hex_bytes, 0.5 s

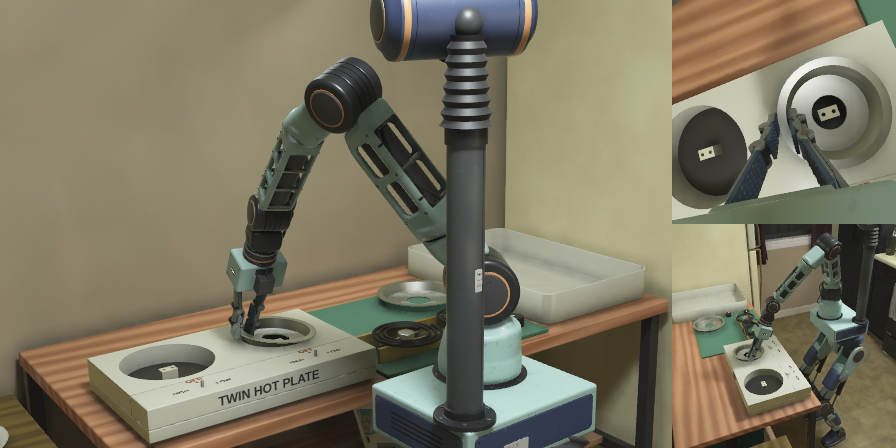R -199 644 1778, -24 90 36, 87 5 48, 16. Base. Camera 741, -1 24 97, 100 3 0

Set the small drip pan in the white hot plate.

7FF8058047F68037FBC65800800800
